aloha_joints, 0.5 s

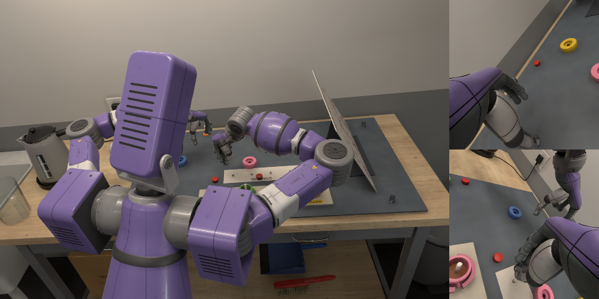R joints 121 44 -84 116 84 -60 18, 476 -30 124, 1 0 -100, 55 84 0, 8, tips 14 33 124, 24 55 126, 6 57 125, -10 41 61. L joints 123 41 -88 98 69 -67 45, 600 103 124, 1 0 -100, -96 29 -1, 62, tips 15 -8 124, 24 -85 126, 7 -86 125, -10 -40 66. Torso joints 408. Base. Camera -382 -394 855, 74 31 -59, 30 -95 -12
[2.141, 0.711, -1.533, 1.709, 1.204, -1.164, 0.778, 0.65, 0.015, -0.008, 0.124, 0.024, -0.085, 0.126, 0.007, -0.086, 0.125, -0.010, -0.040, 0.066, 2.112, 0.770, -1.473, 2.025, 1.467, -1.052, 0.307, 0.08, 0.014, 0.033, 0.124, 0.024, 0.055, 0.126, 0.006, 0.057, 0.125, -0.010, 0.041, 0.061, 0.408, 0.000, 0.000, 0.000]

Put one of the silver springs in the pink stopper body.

[2.139, 0.710, -1.533, 1.709, 1.202, -1.162, 0.779, 0.65, 0.015, -0.009, 0.124, 0.023, -0.085, 0.126, 0.007, -0.086, 0.125, -0.010, -0.041, 0.065, 2.111, 0.794, -1.475, 2.299, 1.372, -1.074, 0.536, 0.00, 0.014, 0.036, 0.123, 0.023, 0.053, 0.125, 0.006, 0.056, 0.124, -0.010, 0.041, 0.061, 0.409, 0.000, 0.000, 0.000]
